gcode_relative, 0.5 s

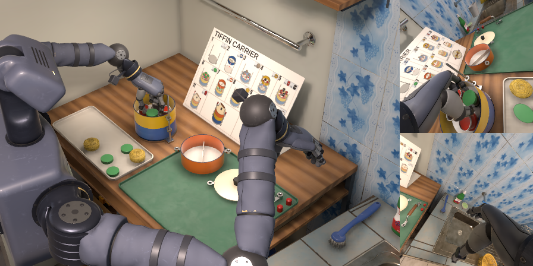R 569 -228 392, 0 0 -100, 100 0 0, 96, tips 15 -12 123, 21 106 124, 4 106 125, -13 107 122, -28 104 102. L 524 457 109, 1 -1 -100, -76 65 -2, 23, tips 15 -19 124, 16 -70 125, 6 -45 63, -10 -43 55, -22 -42 51. Base. Camera -93 -1064 1332, 36 69 -63, 88 -47 -1

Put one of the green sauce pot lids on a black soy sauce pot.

T2 G91 G1 X0.0 Y0.0 Z0.0 A0.0 B0.0 C0.0 S28.1
T2 M100 (thumb) -1.0 15.9 2.1
T2 M100 (index) -1.6 -15.2 2.8
